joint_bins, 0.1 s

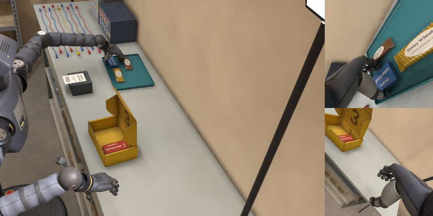R joints 65 93 -49 110 108 -64 -15, 455 -402 163, 7 5 -100, 84 54 9, 64, tips 15 7 124, 21 86 125, 4 86 125, -12 87 122, -27 85 110. L joints 82 80 -89 71 62 -51 12, 532 700 23, -11 36 -93, -96 -28 0, 67, tips 15 -6 124, 21 -87 125, 4 -88 125, -13 -88 122, -27 -89 109. Torso joints 613. Base. Camera 460 -1221 1260, 17 75 -64, 99 -13 10

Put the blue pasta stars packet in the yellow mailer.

128 128 128 128 128 128 128 170 128 128 128 128 128 128 128 128 128 128 128 128 128 128 128 128 127 128 127 128 128 127 177 128 128 128 128 128 128 128 128 128 128 128 128 128 128 128 128 128 128 128
